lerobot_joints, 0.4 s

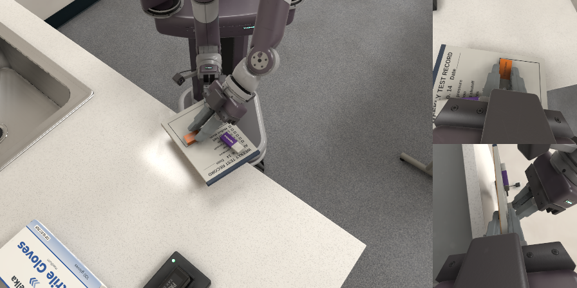R joints -33 6 78 93 37 -89 -91, 472 -80 957, 100 -7 3, -3 -1 100, 14. L joints -20 25 28 81 82 32 -112, 544 -115 982, 34 -69 -64, -90 -44 0, 21. Torso joints 657. Camera 1038 -114 1739, -52 4 -86, 10 100 -1
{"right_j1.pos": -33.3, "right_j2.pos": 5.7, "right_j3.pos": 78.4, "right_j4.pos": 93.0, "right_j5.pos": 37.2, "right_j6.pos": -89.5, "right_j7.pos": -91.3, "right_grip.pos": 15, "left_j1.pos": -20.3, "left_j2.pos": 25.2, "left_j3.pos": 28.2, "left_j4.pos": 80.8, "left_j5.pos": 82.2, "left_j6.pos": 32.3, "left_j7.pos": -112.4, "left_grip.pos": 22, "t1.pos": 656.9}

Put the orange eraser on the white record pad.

{"right_j1.pos": -33.3, "right_j2.pos": 5.9, "right_j3.pos": 78.6, "right_j4.pos": 92.7, "right_j5.pos": 37.2, "right_j6.pos": -90.1, "right_j7.pos": -91.2, "right_grip.pos": 0, "left_j1.pos": -20.3, "left_j2.pos": 25.3, "left_j3.pos": 28.1, "left_j4.pos": 80.8, "left_j5.pos": 82.1, "left_j6.pos": 32.3, "left_j7.pos": -112.3, "left_grip.pos": 47, "t1.pos": 657.0}
